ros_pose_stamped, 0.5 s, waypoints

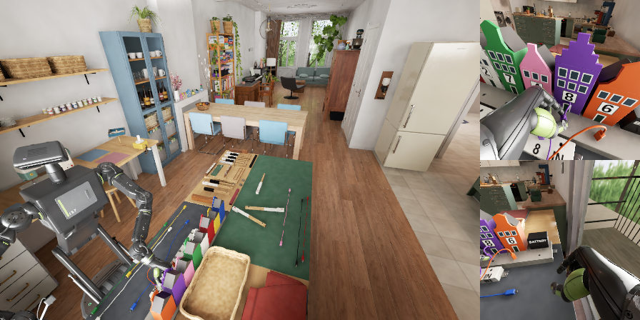R 567 -329 117, 19 58 -79, 95 -32 0, 10, tips 15 29 124, 15 64 125, 6 43 74, -10 40 66, -22 39 60. L 681 -56 69, 42 -49 -77, -74 -67 2, 1, tips 15 -35 125, 17 -57 126, 7 -44 63, -10 -43 57, -22 -41 52. Base. Camera 1247 -374 1077, -37 78 -51, 91 42 -2
right_pose: {position: {x: 0.5674, y: -0.3287, z: 0.1175}, orientation: {x: -0.767, y: -0.554, z: -0.263, w: 0.189}}
right_gripper: {position: 0.0096}
right_thumb: {thumb_x: 0.0149, thumb_y: 0.0293, thumb_z: 0.1243}
right_index: {index_x: 0.0150, index_y: 0.0644, index_z: 0.1253}
right_middle: {middle_x: 0.0062, middle_y: 0.0434, middle_z: 0.0739}
right_ring: {ring_x: -0.0101, ring_y: 0.0399, ring_z: 0.0665}
right_little: {little_x: -0.0217, little_y: 0.0388, little_z: 0.0598}
left_pose: {position: {x: 0.6812, y: -0.0559, z: 0.0694}, orientation: {x: 0.860, y: -0.380, z: 0.308, w: 0.148}}
left_gripper: {position: 0.0009}
left_thumb: {thumb_x: 0.0146, thumb_y: -0.0350, thumb_z: 0.1246}
left_index: {index_x: 0.0169, index_y: -0.0574, index_z: 0.1258}
left_middle: {middle_x: 0.0066, middle_y: -0.0445, middle_z: 0.0634}
left_ring: {ring_x: -0.0098, ring_y: -0.0429, ring_z: 0.0567}
left_little: {little_x: -0.0218, little_y: -0.0414, little_z: 0.0517}
base: {forward: 0.0000, left: 0.0000, turn_left: 0.000}

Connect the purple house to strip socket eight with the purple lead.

right_pose: {position: {x: 0.5675, y: -0.3287, z: 0.1175}, orientation: {x: -0.767, y: -0.554, z: -0.263, w: 0.189}}
right_gripper: {position: 0.0094}
right_thumb: {thumb_x: 0.0150, thumb_y: 0.0287, thumb_z: 0.1245}
right_index: {index_x: 0.0148, index_y: 0.0641, index_z: 0.1253}
right_middle: {middle_x: 0.0061, middle_y: 0.0435, middle_z: 0.0741}
right_ring: {ring_x: -0.0100, ring_y: 0.0400, ring_z: 0.0658}
right_little: {little_x: -0.0212, little_y: 0.0393, little_z: 0.0595}
left_pose: {position: {x: 0.6807, y: -0.0558, z: 0.0595}, orientation: {x: 0.860, y: -0.379, z: 0.307, w: 0.150}}
left_gripper: {position: 0.0000}
left_thumb: {thumb_x: 0.0166, thumb_y: -0.0510, thumb_z: 0.1195}
left_index: {index_x: 0.0190, index_y: -0.0414, index_z: 0.1198}
left_middle: {middle_x: 0.0066, middle_y: -0.0455, middle_z: 0.0624}
left_ring: {ring_x: -0.0103, ring_y: -0.0429, ring_z: 0.0569}
left_little: {little_x: -0.0218, little_y: -0.0414, little_z: 0.0507}
